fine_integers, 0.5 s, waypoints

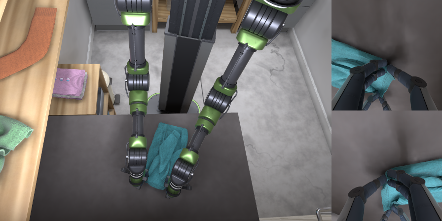R 587 -99 27, -7 18 -98, -99 14 9, 0, tips 0 -7 144, 12 10 146, -12 8 145. L 600 27 29, -8 -17 -98, 100 1 -9, 0, tips 0 9 143, 12 -8 145, -12 -9 146. Base. Camera 734 -39 1186, -42 -1 -91, -17 98 7
58657,-9854,2699,-19988,23220,2781,0,0,-746,14392,1151,1029,14573,-1152,778,14539,60009,2727,2891,21536,21870,-2764,14,0,901,14337,1152,-760,14521,-1151,-887,14566,0,0,0

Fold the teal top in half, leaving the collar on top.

56914,-9610,6347,-19989,23148,2779,0,0,-601,14399,1151,841,14566,-1152,560,14541,58111,3000,6509,21544,21874,-2775,68,0,806,14298,1151,-727,14496,-1152,-813,14575,10,24,-2
